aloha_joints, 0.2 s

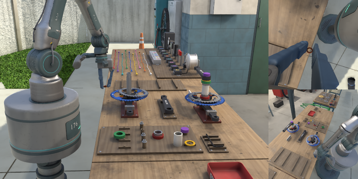R joints -61 14 140 -14 29 -36, 210 271 40, 8 -10 -99, -94 -34 -4, 18. Torso joints 159. Base. Camera 756 -1114 513, -25 92 -32, 97 26 0
[-1.071, 0.251, 2.450, -0.241, 0.501, -0.626, 0.20, 0.159, 0.000, 0.000, 0.000]

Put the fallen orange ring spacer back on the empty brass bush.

[-0.981, 0.215, 2.426, -0.223, 0.557, -0.880, 0.17, 0.159, 0.000, 0.000, 0.000]
